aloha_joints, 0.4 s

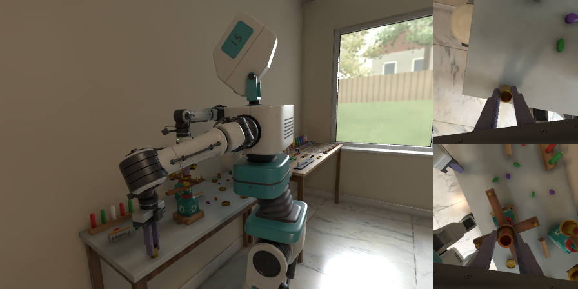R joints 99 6 -90 92 -81 90 -144, 399 45 239, 0 1 -100, 76 -65 -1, 39. L joints 65 73 -93 117 71 -70 57, 349 337 28, -1 0 -100, 15 -99 0, 26. Torso joints 400. Base. Camera -227 881 528, 47 -87 -16, -88 -47 -4
[1.142, 1.273, -1.631, 2.045, 1.233, -1.221, 0.987, 0.20, 1.723, 0.107, -1.570, 1.600, -1.415, 1.578, -2.510, 0.31, 0.400, 0.000, 0.000, 0.000]

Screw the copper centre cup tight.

[1.142, 1.273, -1.630, 2.045, 1.233, -1.222, 0.987, 0.00, 1.714, 0.103, -1.560, 1.602, -1.431, 1.591, -2.765, 0.00, 0.400, 0.000, 0.000, 0.000]
